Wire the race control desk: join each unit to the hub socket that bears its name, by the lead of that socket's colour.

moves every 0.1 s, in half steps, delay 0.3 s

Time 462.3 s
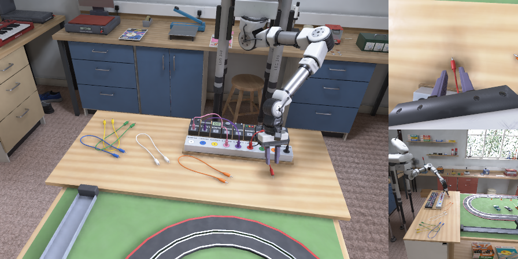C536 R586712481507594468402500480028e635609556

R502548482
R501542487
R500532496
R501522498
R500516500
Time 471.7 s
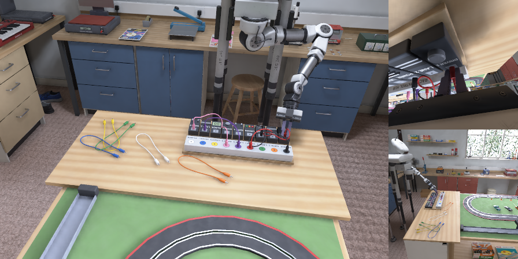C536 R610712526479572433595500470011e666628633

hold
R499498502500500500517
hold
hold
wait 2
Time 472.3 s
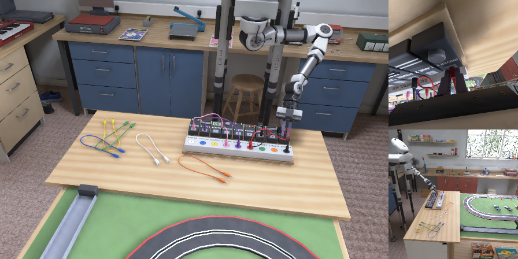C536 R610712526479572433595500470011e666629633

hold
Re500508507
Re498526518
Re496542526
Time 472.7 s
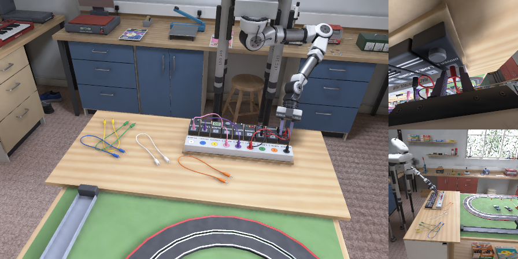C536 R610712526479572433595500470028e666628633

Re492554528
R500496500e492548528
R501476503e495512520
R501444506503500499500e502458513
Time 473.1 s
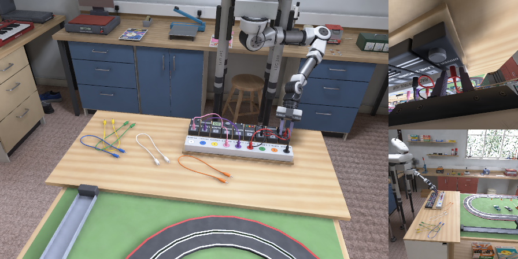C536 R610711526479572433595500470028e666635637

R496406510506500499500
R489384510511500497500
R477390507520500494500e490358459
R466408502526500493500e481362439
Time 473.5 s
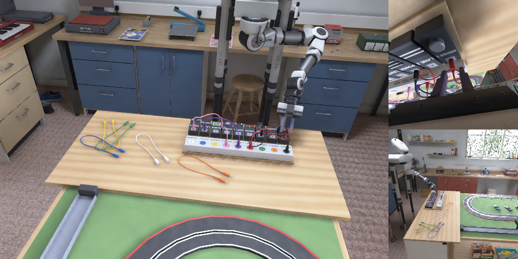C536 R610701527480573435595500470028e665629640

R453418499529496492500e481396429
R433418494536484492500e489444397
R411420492542466493500e496494351
R400432487543440496500e481508307
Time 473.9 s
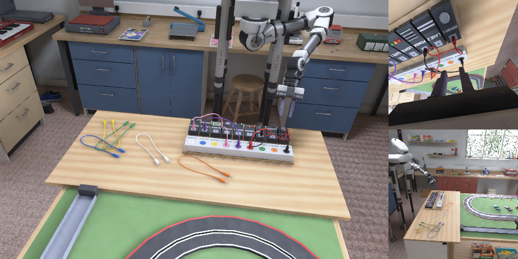C536 R604681528484583447596500471028e662602629

R398448486540420499500e458508295
R396464485537412504500e433500308
R395476484532410508500e425510333
R396486482529408514500e422510364
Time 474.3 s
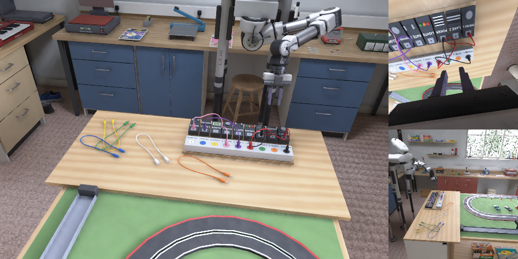C536 R585667526501596471600501508028e658601595

R394494481526408519500e423500396
R393496478522408521500e432496420
R392498477517408522500e440498437
R391500475512406526500
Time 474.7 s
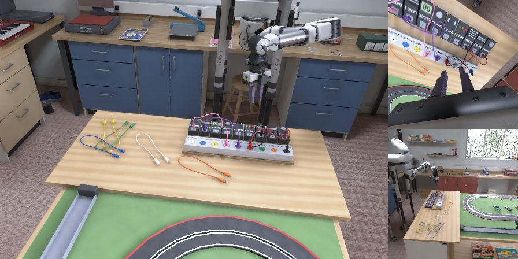C536 R564664523504600495576500565028e643602567

R391500475506406528500
R391502475504406528500
R390504472499408528500e462500470
R390508469494408529500e459508467
